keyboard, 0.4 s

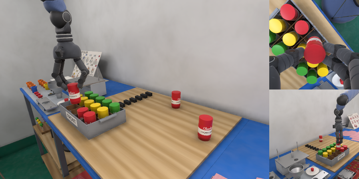R -276 187 670, 0 100 0, -100 0 5, 36, tips 0 -31 176, 15 28 178, -15 28 178. Base. Camera 388, -2 32 95, 100 5 0

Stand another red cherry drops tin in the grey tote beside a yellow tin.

> f48 s1 x15
